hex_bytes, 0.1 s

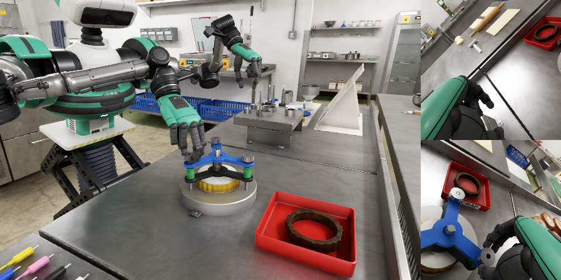R -50 240 557, 0 100 0, 62 0 -79, 25, tips 16 27 125, 24 66 126, 7 67 126, -10 41 61, -21 40 54. L 123 131 883, 5 100 -5, -77 7 63, 20, tips 15 -23 124, 15 -71 126, 6 -44 74, -10 -41 66, -22 -39 59. Base. Camera 369, 0 35 94, 100 0 0

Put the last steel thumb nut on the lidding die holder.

7FA7F97ED800800800B21800800800800810804800812806800800800800800800800800800800800800CBD800800800800800800800800800800800800800800800800800800
